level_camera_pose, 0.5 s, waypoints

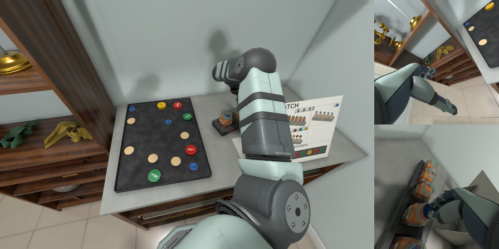R 285 503 574, 0 100 -1, 100 0 6, 6, tips 13 30 105, 20 48 105, 5 48 105, -8 35 51. L -383 319 33, 0 100 0, 62 0 -78, 81, tips 13 10 103, 18 -89 104, 3 -89 105, -11 -90 102. Base. Head -39 49. Camera 640, 0 75 66, 100 0 0
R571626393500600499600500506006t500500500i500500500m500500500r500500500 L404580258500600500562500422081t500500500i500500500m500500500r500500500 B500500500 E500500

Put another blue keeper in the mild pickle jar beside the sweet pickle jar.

R571626393499600499600501506000t501504499i499498499m500498499r500500499
